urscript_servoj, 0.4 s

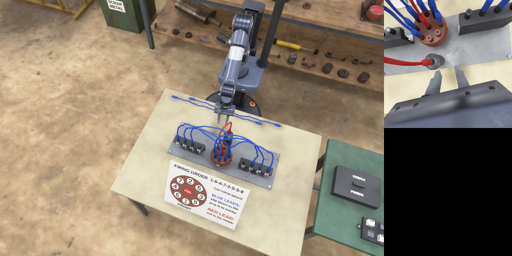R joints -6 29 96 1 37 -3, 537 50 181, 31 4 -95, 13 -99 0, 34. Torso joints 539. Base. Camera 1329 211 1529, -45 -20 -87, -37 93 -3
servoj([-0.0987, 0.5035, 1.6677, 0.0192, 0.6524, -0.0453])
rq_move(175)
set_torso([0.539])
set_base([0.000, 0.000, 0.0000])

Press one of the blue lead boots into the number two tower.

servoj([-0.2250, 0.5222, 1.6494, -0.0527, 0.8465, 0.3644])
set_base([0.000, 0.000, -0.0003])
